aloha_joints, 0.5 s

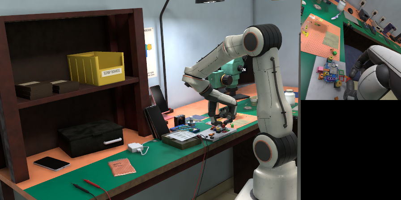R joints 29 3 115 -67 91 90, 363 -334 49, -3 -3 -100, -66 -75 5, 0, tips 24 52 155, 26 80 157, 9 62 91, -14 59 81, -31 59 73. Torso joints 269. Camera -201 1183 560, 52 -83 -22, -86 -51 -8
[0.504, 0.051, 2.006, -1.168, 1.592, 1.573, 0.00, 0.024, 0.052, 0.155, 0.026, 0.080, 0.157, 0.009, 0.062, 0.091, -0.014, 0.059, 0.081, -0.031, 0.059, 0.073, 0.269]

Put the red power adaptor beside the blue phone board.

[0.563, -0.090, 2.166, -1.153, 1.209, 1.415, 0.00, 0.025, 0.061, 0.151, 0.027, 0.071, 0.153, 0.009, 0.063, 0.089, -0.014, 0.061, 0.079, -0.030, 0.059, 0.073, 0.269]
